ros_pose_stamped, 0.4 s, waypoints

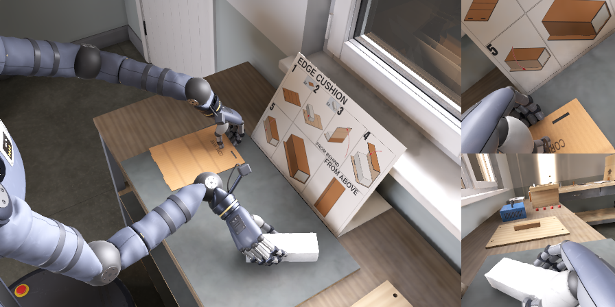R 633 -273 47, 68 -30 -67, -25 -95 18, 52, tips 15 15 124, 22 81 125, 4 81 125, -12 78 122, -27 80 109. L 662 101 30, -14 -9 -99, -99 -6 15, 27, tips 15 -26 124, 21 -68 125, 4 -69 125, -12 -69 122, -28 -71 109. Camera 272 -813 1091, 27 61 -74, 92 -40 0
right_pose: {position: {x: 0.6330, y: -0.2728, z: 0.0465}, orientation: {x: 0.909, y: -0.081, z: 0.386, w: 0.131}}
right_gripper: {position: 0.0515}
right_thumb: {thumb_x: 0.0155, thumb_y: 0.0145, thumb_z: 0.1244}
right_index: {index_x: 0.0220, index_y: 0.0813, index_z: 0.1253}
right_middle: {middle_x: 0.0042, middle_y: 0.0808, middle_z: 0.1249}
right_ring: {ring_x: -0.0124, ring_y: 0.0776, ring_z: 0.1218}
right_little: {little_x: -0.0271, little_y: 0.0799, little_z: 0.1092}
left_pose: {position: {x: 0.6618, y: 0.1013, z: 0.0298}, orientation: {x: 0.728, y: -0.681, z: -0.020, w: 0.083}}
left_gripper: {position: 0.0271}
left_thumb: {thumb_x: 0.0151, thumb_y: -0.0260, thumb_z: 0.1241}
left_index: {index_x: 0.0209, index_y: -0.0676, index_z: 0.1254}
left_middle: {middle_x: 0.0042, middle_y: -0.0686, middle_z: 0.1249}
left_ring: {ring_x: -0.0124, ring_y: -0.0687, ring_z: 0.1216}
left_little: {little_x: -0.0276, little_y: -0.0705, little_z: 0.1094}

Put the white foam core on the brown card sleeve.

right_pose: {position: {x: 0.6332, y: -0.2729, z: 0.0439}, orientation: {x: 0.911, y: -0.082, z: 0.384, w: 0.128}}
right_gripper: {position: 0.0541}
right_thumb: {thumb_x: 0.0153, thumb_y: 0.0112, thumb_z: 0.1244}
right_index: {index_x: 0.0209, index_y: 0.0798, index_z: 0.1252}
right_middle: {middle_x: 0.0042, middle_y: 0.0820, middle_z: 0.1248}
right_ring: {ring_x: -0.0124, ring_y: 0.0767, ring_z: 0.1217}
right_little: {little_x: -0.0271, little_y: 0.0797, little_z: 0.1092}
left_pose: {position: {x: 0.6060, y: 0.0970, z: 0.0276}, orientation: {x: 0.727, y: -0.680, z: -0.023, w: 0.087}}
left_gripper: {position: 0.0267}
left_thumb: {thumb_x: 0.0152, thumb_y: -0.0261, thumb_z: 0.1241}
left_index: {index_x: 0.0209, index_y: -0.0671, index_z: 0.1256}
left_middle: {middle_x: 0.0041, middle_y: -0.0674, middle_z: 0.1254}
left_ring: {ring_x: -0.0125, ring_y: -0.0693, ring_z: 0.1217}
left_little: {little_x: -0.0275, little_y: -0.0704, little_z: 0.1094}
